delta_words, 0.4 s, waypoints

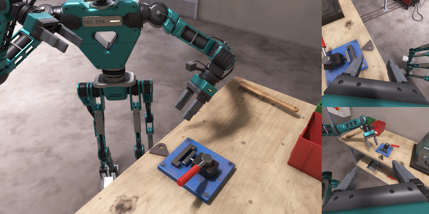R -276 312 696, 82 53 -23, -9 -27 -96, 94. L 71 517 622, -59 73 -34, -27 21 94, 68. Camera 623, 0 63 78, 100 1 0

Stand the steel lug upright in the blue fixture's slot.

R right 0 tipaway 0 L left 48 up 1 near 70 tipaway 10 cw 26 tipright 1
